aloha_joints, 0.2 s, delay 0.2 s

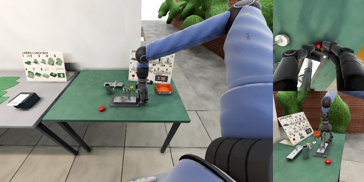R joints 117 45 -126 123 -67 9 -15, 621 -265 32, -5 0 -100, -100 3 5, 22, tips 0 -23 176, 15 21 177, -15 21 178. Torso joints 605. Camera 134 -36 607, 69 -26 -67, -36 -93 0
[2.041, 0.792, -2.207, 2.150, -1.168, 0.158, -0.262, 0.14, 0.000, -0.023, 0.176, 0.015, 0.021, 0.177, -0.015, 0.021, 0.178, 0.605]

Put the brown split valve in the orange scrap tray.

[2.041, 0.792, -2.207, 2.150, -1.168, 0.158, -0.262, 0.04, 0.000, -0.015, 0.176, 0.015, 0.013, 0.178, -0.015, 0.013, 0.178, 0.605]
